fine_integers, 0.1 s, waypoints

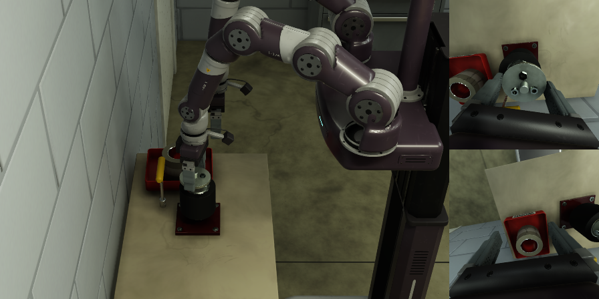R 412 -193 190, 0 0 -100, -1 100 0, 94. L 466 19 173, 1 0 -100, 26 97 0, 83. Base. Camera 385 1450 1367, 0 -79 -61, -100 0 0
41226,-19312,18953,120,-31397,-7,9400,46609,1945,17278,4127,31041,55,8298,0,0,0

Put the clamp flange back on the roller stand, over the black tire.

41239,-19301,18944,-123,-31423,-13,9400,46040,877,16411,4147,31079,-39,7299,-4,-11,-1
